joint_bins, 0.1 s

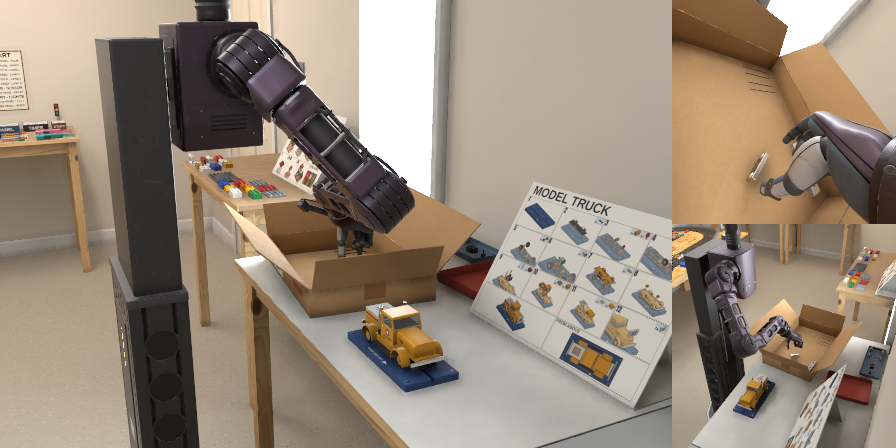R joints 39 28 -92 116 6 -68 64, 342 37 80, -1 0 -100, 84 54 -1, 38, tips 13 5 105, 13 74 106, 5 37 62, -8 34 56, -18 33 50. Torso joints 807. Base. Camera -269 -1260 575, 39 88 -28, 91 -41 -1

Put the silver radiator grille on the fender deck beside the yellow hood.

125 127 127 122 124 133 129 119 128 128 128 128 128 128 128 128 128 128 128 128 128 128 128 129 128 128 128
